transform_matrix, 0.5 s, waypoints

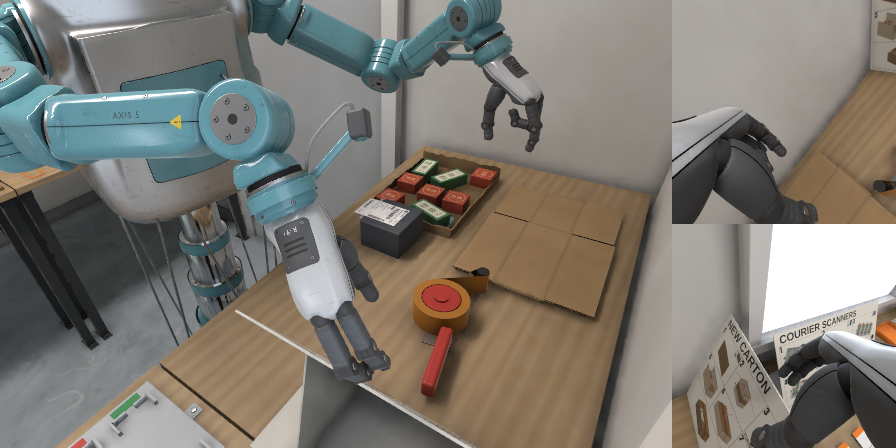R 695 -83 329, 19 43 -88, 74 -65 -16, 62, tips 15 8 124, 21 85 125, 4 86 125. L 557 396 326, 0 5 -100, -100 -3 0, 41, tips 15 -8 125, 15 -85 125, 6 -43 74. Base. Camera 897 -276 645, -65 51 -57, 65 76 -6
right matrix: 0.642 0.744 0.187 0.695 0.627 -0.649 0.431 -0.083 0.442 -0.159 -0.883 0.329; gripper: 0.062; thumb: 0.015 0.008 0.124; index: 0.021 0.085 0.125; middle: 0.004 0.086 0.125
left matrix: 0.027 -1.000 -0.001 0.557 -0.999 -0.027 0.047 0.396 -0.047 0.000 -0.999 0.326; gripper: 0.041; thumb: 0.015 -0.008 0.125; index: 0.015 -0.085 0.125; middle: 0.006 -0.043 0.074
base: 0.000 0.000 0.000

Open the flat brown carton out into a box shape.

right matrix: 0.219 0.975 0.027 0.675 0.967 -0.220 0.129 -0.071 0.132 -0.002 -0.991 0.346
left matrix: 0.032 -0.999 0.002 0.630 -0.998 -0.032 0.063 0.397 -0.063 -0.004 -0.998 0.346
